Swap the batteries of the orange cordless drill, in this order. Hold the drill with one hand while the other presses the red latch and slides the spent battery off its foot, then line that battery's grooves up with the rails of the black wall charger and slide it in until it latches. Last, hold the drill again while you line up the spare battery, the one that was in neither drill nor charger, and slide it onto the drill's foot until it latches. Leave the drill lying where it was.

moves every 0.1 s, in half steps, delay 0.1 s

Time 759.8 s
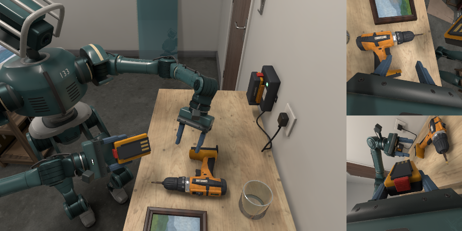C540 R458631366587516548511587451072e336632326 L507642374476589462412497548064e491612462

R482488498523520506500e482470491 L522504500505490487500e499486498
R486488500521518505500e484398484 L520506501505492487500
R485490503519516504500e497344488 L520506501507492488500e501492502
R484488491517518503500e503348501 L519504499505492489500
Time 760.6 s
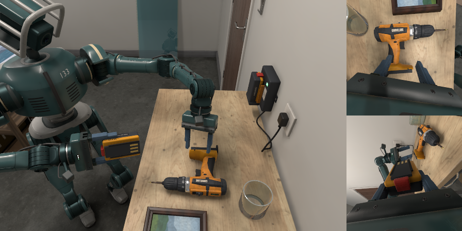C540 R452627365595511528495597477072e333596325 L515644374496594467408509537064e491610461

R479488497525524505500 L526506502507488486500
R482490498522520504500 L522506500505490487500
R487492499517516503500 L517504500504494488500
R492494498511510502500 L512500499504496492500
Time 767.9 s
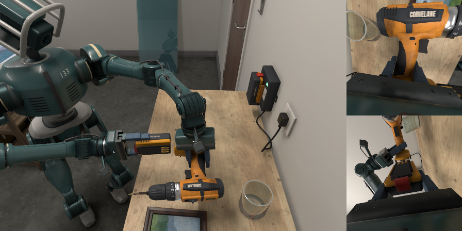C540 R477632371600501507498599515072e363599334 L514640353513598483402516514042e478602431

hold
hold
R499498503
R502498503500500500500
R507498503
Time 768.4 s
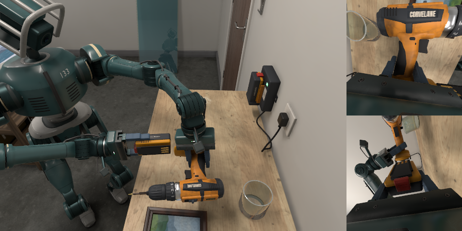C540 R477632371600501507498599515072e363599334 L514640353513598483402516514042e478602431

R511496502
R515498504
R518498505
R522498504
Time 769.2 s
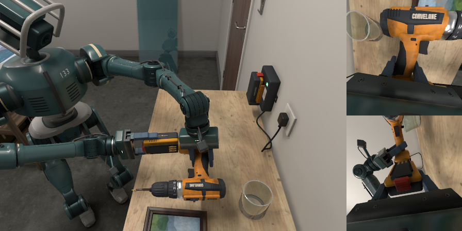C540 R484633373600500507499599515072e369601337 L517640354514597481403517516043e479602432

R562498492e542504530
R568498486e544506533 L464488493501494504490
R572500478e546504536 L458488492502494506490
R574500470e545504537 L456492496508492504460
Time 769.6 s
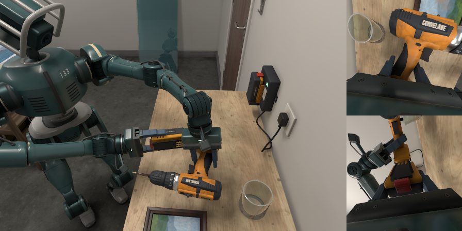C540 R491633376599499512499599515072e373604339 L519641353515597479403518517051e479602432

R491498497500502500500e495496496 L498492504500498500490
R480490516502496496500e490496492 L499492498499500498490
Re501498502 L506490501498492497490
R511498505 L501498504501492502490
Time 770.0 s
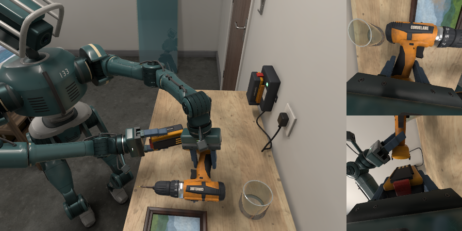C540 R492632377599499514499599515072e374605340 L518639352514596478404519521044e479602432

L502504506501494502490
R496498498 L497510499500498500464
hold
hold
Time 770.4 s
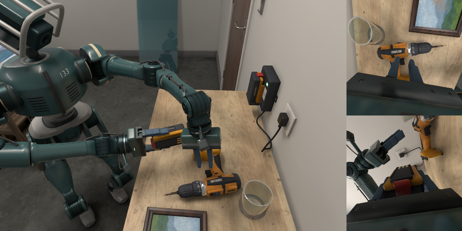C540 R492633377599499514499599515072e374605340 L519641353514597478404519519016e479603432

L500500500
hold
R493498500497502499500 L501500502500500500540
R471504500497506502500 L505502511500498500540
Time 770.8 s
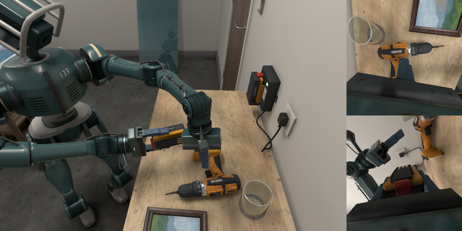C540 R491633377599499513499599514072e374604340 L519641353514597478404519519001e479603432

R446508498493512504500 L508506523500494500540
R427512499492516506500 L515510536499492498540
R420514499490516507500e474460491 L517512544497492499540
R424514498492514506500e476462492 L521514549497490499536
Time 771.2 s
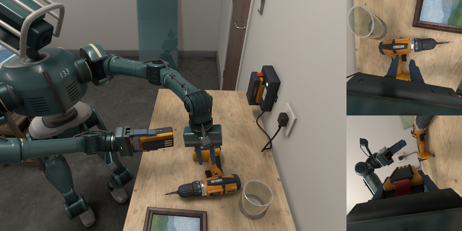C540 R477635377600504503496600509072e369597338 L522643360516596478403519514037e484605440

R434512499492514506500e478470493 L522514550497488499500
R450510500493512504500e488486496 L523516552497488499500
R464506500497508502500e491490497 L521514549497490499500
R483502500498504501500e493492497 L517510539
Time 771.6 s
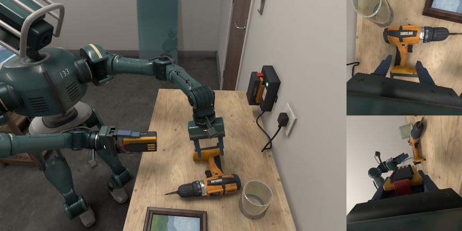C540 R466638376600507494493600505072e365592337 L526646371518596477402520505064e488607452

L511508527500496500500
R498498501 L506506513500496500500
L503502505
hold
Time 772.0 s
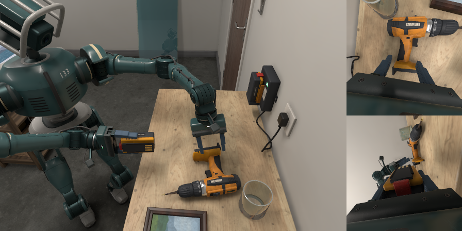C540 R465638376600508494493600505072e365592337 L528647374519596478402520503064e489608456

hold
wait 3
R502498499
R502500499
hold
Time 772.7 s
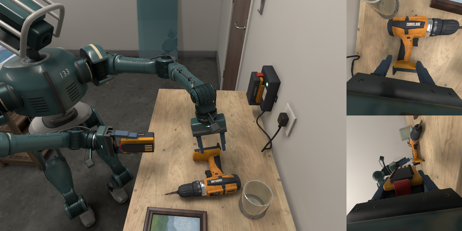C540 R465638376600507494493600505072e365592337 L528647374519596478402520503064e489608456

hold
hold
L502512499
L504526495
L507540493
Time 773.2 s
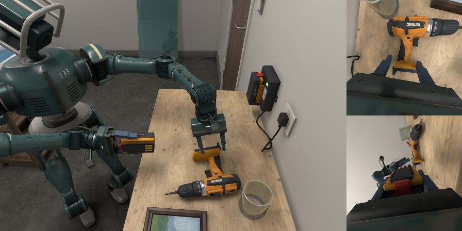C540 R465638376600507494493600505072e365592337 L528649374519596478402520503064e489609455

L509544492500502500500
L510548493
L510546493
L508544494
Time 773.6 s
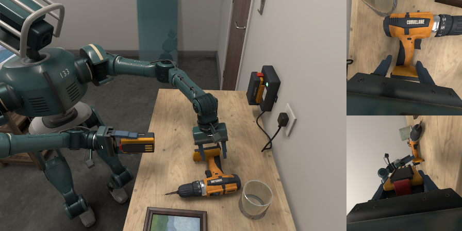C540 R465638376600508494493600505072e365592337 L530659372519596478402520504064e489614453

L507540496
L504532499e499506498
L503520501
R500498500 L501508502499500498500
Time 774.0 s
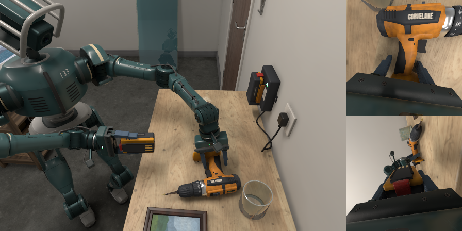C540 R465638376600507494493600505072e365592337 L532666372519596478402520504064e488616452

hold
hold
hold
L501500502500500500460
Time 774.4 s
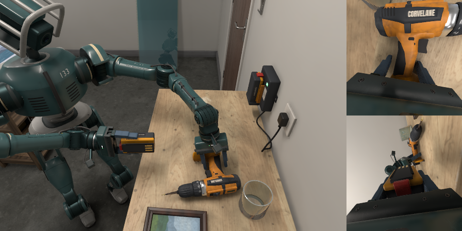C540 R465638376600507494493600505072e365592337 L532667372519595477402520503064e489616452

L500500500500500500460
L500500500500500500460
L500500500500502500460
L500500500500502500460
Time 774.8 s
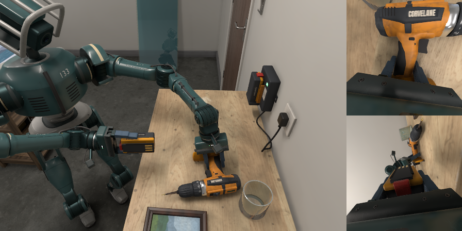C540 R465638376600507494493600505072e365592337 L532667372519595477402521503043e488616452

L498500501500500500490
L498500501500500500490
L498500501500500500490
hold
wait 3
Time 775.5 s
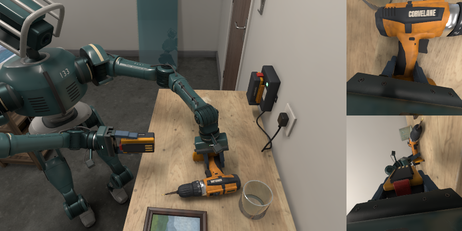C540 R465638376600508494493600505072e365592337 L532667372519595477402521503042e489616453

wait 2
L500488500
L499476498
R499496498 L492462491498504501500
R499494498499498498500 L481452479
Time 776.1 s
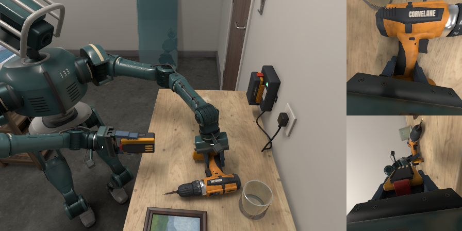C540 R465638376600508494493600505072e365592337 L532665372519596479402520505042e488615451

R499494496498498497500 L472446469494506502500
R500494493 L466440465495506503500
R500494490497500499500 L460446459493508504500
R500492490496498498500 L456450453493510504500
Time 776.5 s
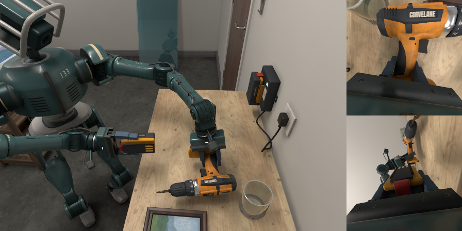C540 R466638375600507495493600504072e365592336 L526656366517596478402520509042e487612448

R500492490496498498500 L452458450495510503500
R500492490496498498500 L451456449493510504500
R500492490 L453458452492510506500
R502492492498498497500 L456460457492510506500e485480471
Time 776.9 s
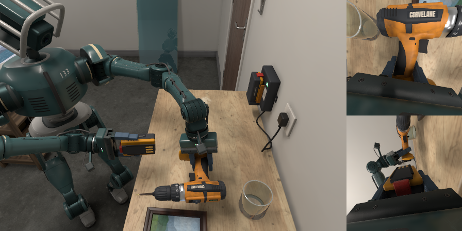C540 R466636372600506496494600501072e363592335 L516648355513596476403518516042e484609440

R501494494 L464466464492508503500e489482476
R499494496 L472474473494506502500e490488482
R499494498499500498500 L485480486e495492489
L491488494e499496496
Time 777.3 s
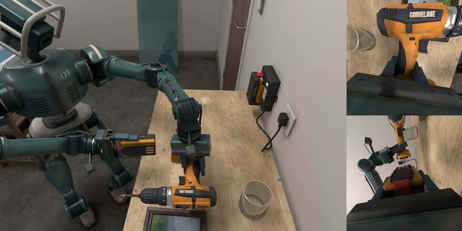C540 R467636371600505497495600500072e362592335 L509643348511596473404517521042e480605434

R498496501e502490499 L497490499495500503500e503498501
Le506500501
hold
hold
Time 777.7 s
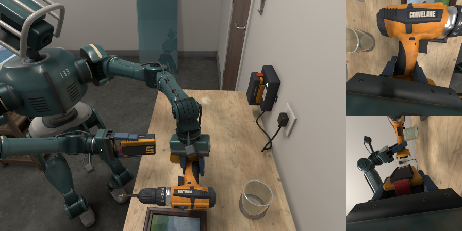C540 R467635371600505497495600500072e362591335 L509643348510596473404516521042e480605433

hold
hold
R498496501 L496490501
R498496501 L496490501
hold
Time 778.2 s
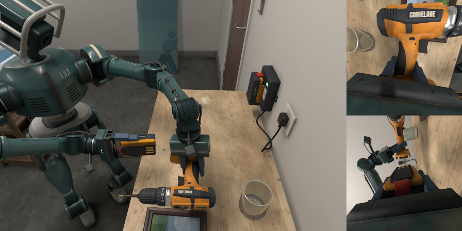C540 R467635371600505497495600500072e362591335 L509643348510596473404516521042e480605433

R497496502 L497490499
hold
hold
R511498498502504499500
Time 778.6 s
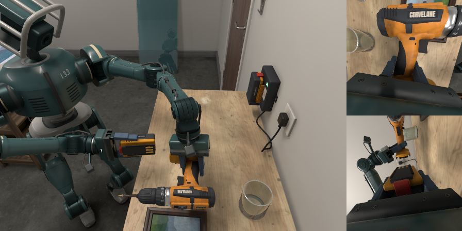C540 R466635371600505497495600500072e362591335 L509642348510596473404516521042e480605433

R521500495502508499500
R530502494503510498500
R532502493505512497500 L498492501
R529502493506512498500
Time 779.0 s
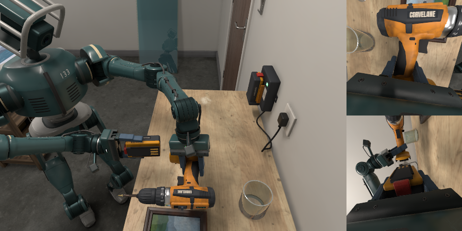C540 R472636369599504490496600503072e367593337 L509642348510596473404516521042e480605433

R523500494504510499500
R512498497
R504498499
hold
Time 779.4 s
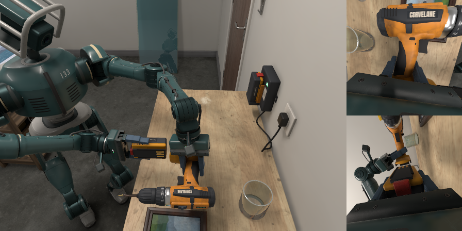C540 R476636368599504485496600505072e370595339 L509642348510596473404516521042e480605433

hold
hold
R504496499
R512498499501500497500e509496506
R517498500e513500508
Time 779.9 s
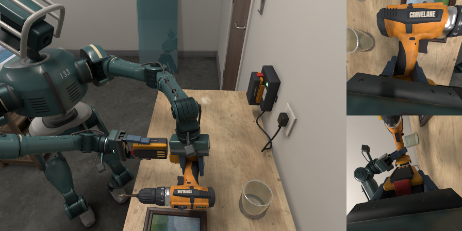C540 R477637368599504486497600506072e371595340 L509642348510596473404516521042e480605433

R519498499
R519498499
R520496501
R516496502
